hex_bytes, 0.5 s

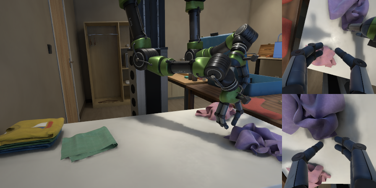R 335 295 660, 0 100 0, -95 0 -32, 28, tips 0 -23 145, 12 22 147, -12 22 147. L 418 173 777, 3 99 -16, -88 -5 -48, 30, tips 0 24 145, 12 -23 147, -12 -23 147. Base. Camera 1149, -1 24 97, 100 4 0

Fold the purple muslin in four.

7FE7FC80F800800800C7580080080080080080080080080080F7F68077FA80680AC33800800800800800800800800800800800800
